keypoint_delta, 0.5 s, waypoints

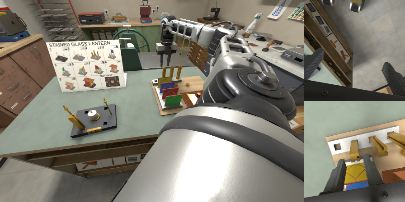R 82 309 615, 0 100 0, 98 0 20, 33. L -247 161 -80, 0 100 0, -60 0 -80, 110. Base. Head -53 47. Camera 461, 0 73 69, 100 0 0

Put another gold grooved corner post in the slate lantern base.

R501538501500501500500501500 L500500500 B500500500 E500500
